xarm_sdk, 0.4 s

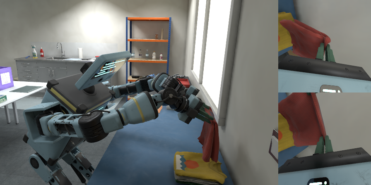R 796 -86 324, 82 35 -46, 47 8 88, 6. L 774 47 322, 89 -5 -46, 47 8 88, 7. Base. Camera 809 -947 662, -35 90 -27, 93 36 2
right.set_servo_cartesian([796.4, -85.7, 323.7, 117.8, -5.7, 110.0])
right.set_gripper_position(47)
left.set_servo_cartesian([774.2, 47.4, 322.5, 117.7, 5.2, 89.4])
left.set_gripper_position(58)
base.move(0.0, 0.0, 0.0)

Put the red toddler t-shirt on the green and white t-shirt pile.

right.set_servo_cartesian([848.1, -84.1, 301.7, 113.3, -5.1, 111.1])
right.set_gripper_position(44)
left.set_servo_cartesian([823.7, 51.8, 299.9, 113.2, 4.6, 89.8])
left.set_gripper_position(51)
base.move(-0.1, 0.1, 0.0)
